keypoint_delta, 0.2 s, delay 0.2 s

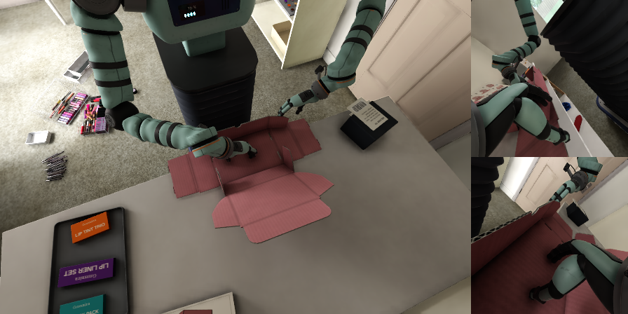R 15 659 292, 1 100 -1, 96 -1 27, 61, tips 12 2 104, 18 76 105, 3 76 105. L 194 638 451, -17 98 -6, 92 18 36, 61, tips 13 -3 105, 18 -76 106, 3 -76 105. Base. Camera 1473, 0 91 40, 100 0 0

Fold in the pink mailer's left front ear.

R500511499493499501502501504t500500500i500501500m501507501 L482493453505500501497499498t500500500i500500500m500499500 B500500500
